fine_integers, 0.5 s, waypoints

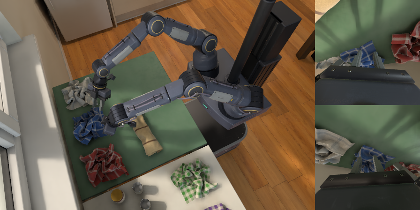R 715 -147 857, 39 25 -88, -54 84 0, 34. L 716 -12 855, 37 -28 -89, 60 80 0, 34. Base. Camera 651 490 1867, -19 -44 -88, -90 44 -3
71535,-14722,85697,-7557,25590,1846,3409,71582,-1208,85508,8472,25374,-2124,3420,0,0,0

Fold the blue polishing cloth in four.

72439,-14356,83104,-7554,25556,1837,3409,72957,-1729,83037,8482,25333,-2091,3420,2,3,0
